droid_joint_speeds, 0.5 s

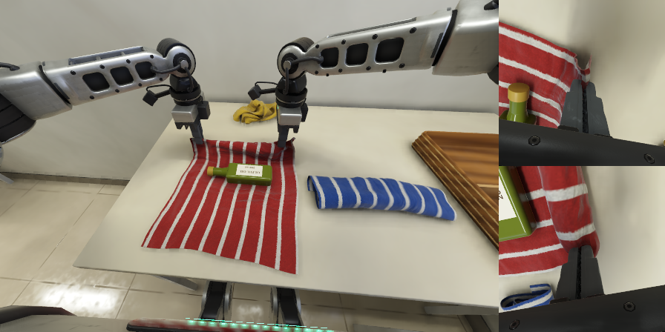R joints 108 18 -115 82 -69 75 -31, 491 -71 71, -1 0 -100, 100 -2 -1, 2. L joints 90 36 -89 87 -90 91 -41, 497 172 66, 0 0 -100, 100 -2 0, 2. Torso joints 315. Base. Head 3 49. Camera 118 4 385, 66 3 -75, 5 -100 0

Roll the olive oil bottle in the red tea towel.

[0.06, 0.04, 0.02, 0.13, 0.01, 0.02, 0.08, 1.00, 0.03, 0.05, 0.02, 0.11, 0.03, 0.04, 0.06, 1.00, 0.000, 0.000, 0.000, 0.000, 0.00, 0.00]
